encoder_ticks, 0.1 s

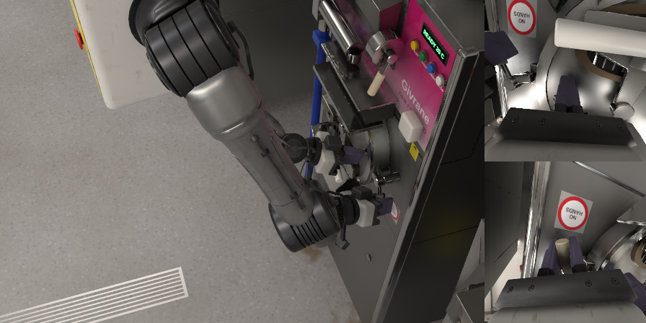R joints 21 20 -83 51 -71 -48 113, 465 -183 847, 93 6 -36, -22 89 -41, 17. L joints 11 -5 -53 43 -109 -34 130, 453 -58 886, 92 -28 -29, 29 96 0, 0. Torso joints 653. Base. Camera -104 -841 2049, 20 59 -78, 93 -36 -3
2287,2277,1098,2631,1240,1503,3338,17,2173,1986,1449,2541,812,1663,3522,0,653,0,0,2048

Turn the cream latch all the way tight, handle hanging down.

2288,2260,1084,2598,1175,1504,3502,0,2178,1985,1450,2536,813,1667,3524,0,653,0,0,2048
